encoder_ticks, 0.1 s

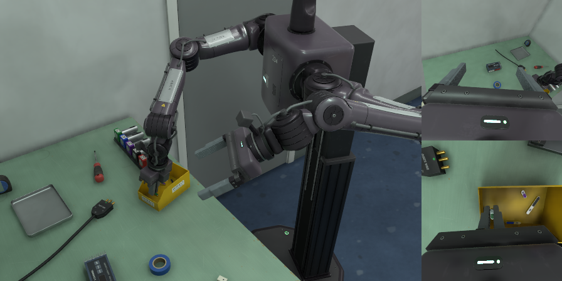R joints 84 -2 -114 64 -69 -7 27, 533 10 49, 18 -12 -98, -74 -67 -5, 7. L joints 83 126 -61 134 -42 14 -70, 430 420 447, 85 -16 -50, -13 -99 9, 110. Torso joints 780. Base. Camera 547 1085 1021, -16 -79 -59, -98 21 -2
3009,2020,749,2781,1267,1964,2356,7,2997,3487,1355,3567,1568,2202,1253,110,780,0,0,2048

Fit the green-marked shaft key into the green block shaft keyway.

3077,2049,772,2855,1227,1991,2383,0,2997,3487,1355,3567,1568,2202,1253,110,780,0,0,2048
